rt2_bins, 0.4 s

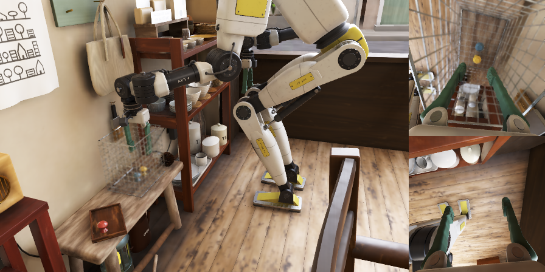R 249 -260 465, 0 0 -100, 0 -100 0, 124. L 474 490 426, 1 -6 -100, 100 2 1, 56. Camera -148 1371 951, 34 -84 -42, -93 -36 -4

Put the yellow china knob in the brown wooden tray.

0 128 128 128 128 128 128 0 128 126 101 122 131 128 140
